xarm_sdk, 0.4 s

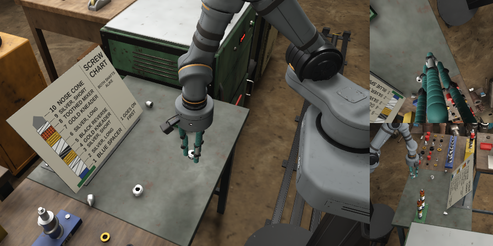R 434 36 124, 0 1 -100, -99 -11 0, 31. Base. Camera 265 612 841, 23 -67 -70, -95 -32 -1
arm.set_servo_cartesian([434.0, 36.2, 124.4, 179.9, 0.5, -83.4])
arm.set_gripper_position(203)
base.move(0.0, 0.0, 0.0)

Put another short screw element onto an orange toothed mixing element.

arm.set_servo_cartesian([454.5, -42.7, 183.8, 179.7, 0.1, -78.3])
arm.set_gripper_position(174)
